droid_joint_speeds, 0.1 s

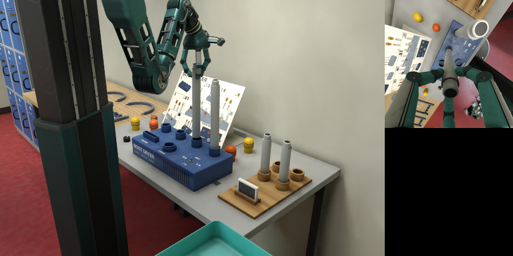R joints -88 15 129 -15 -106 -166, 120 367 371, 0 0 -100, -42 -91 0, 24, tips 0 -19 151, 20 11 152, -17 10 151. Torso joints 835. Base. Camera 653 -725 676, -41 82 -39, 89 45 -1

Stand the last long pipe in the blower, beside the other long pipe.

[-0.04, -0.05, -0.05, -0.06, 0.07, 0.01, 0.81, 0.000, 0.000, 0.000, 0.000, 0.000, 0.000, 0.000, 0.000, 0.000, 0.000, 0.000, 0.000, 0.00]
